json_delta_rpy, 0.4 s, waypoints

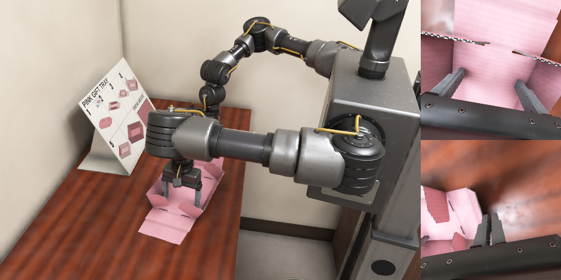R 503 -187 48, 1 20 -98, -2 -98 -20, 6. L 497 65 14, 0 0 -100, 100 -2 0, 97. Base. Camera 166 918 830, 23 -81 -54, -95 -31 6

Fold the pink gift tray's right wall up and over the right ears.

{"right": {"position": {"x": 1.7, "y": 29.7, "z": 26.3}, "rotation": {"roll": -1.0, "pitch": 0.0, "yaw": 0.1}, "grip": 0.23}, "left": {"position": {"x": -0.8, "y": 0.8, "z": -6.2}, "rotation": {"roll": -0.1, "pitch": 0.3, "yaw": -0.2}}, "base": {"forward": -0.1, "left": 0.0, "turn_left": 0.0}}
